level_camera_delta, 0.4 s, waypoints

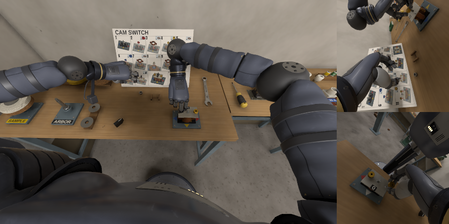R 56 422 312, 0 100 -1, 10 0 -99, 13, tips 15 32 124, 24 59 125, 6 60 125, -10 42 56, -22 41 51. L -183 382 436, 4 82 57, -97 16 -17, 29, tips 15 -24 125, 24 -68 125, 7 -69 125, -10 -40 66, -21 -39 59. Head 14 56. Camera 1394, 0 83 56, 100 0 0

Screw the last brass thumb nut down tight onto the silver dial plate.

R499521500500493500488t502524491i498488496m500488495r500499501l501499501 L501500500500500500501t500500500i499498500m500500501r501500499l500500500 E499500
